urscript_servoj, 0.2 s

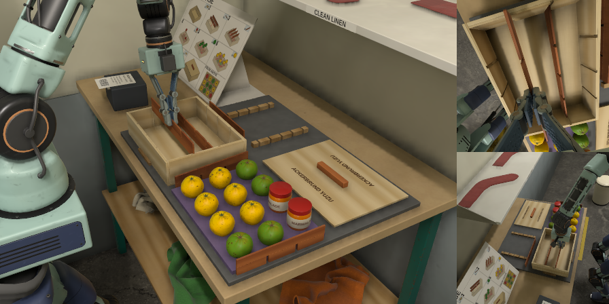R joints -17 35 30 105 -30 56 -27, 402 255 113, 0 -19 -98, 100 -1 0, 3. Torso joints 372. Base. Camera 3 -767 700, 41 74 -54, 87 -48 0
servoj([-0.2890, 0.6049, 0.5236, 1.8316, -0.5277, 0.9819, -0.4636])
rq_move(250)
set_torso([0.372])
set_base([0.000, 0.000, 0.0000])

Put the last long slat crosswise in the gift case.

servoj([-0.2995, 0.6138, 0.5183, 1.8225, -0.5331, 0.9939, -0.4573])
rq_move(255)
set_base([0.000, 0.000, 0.0001])
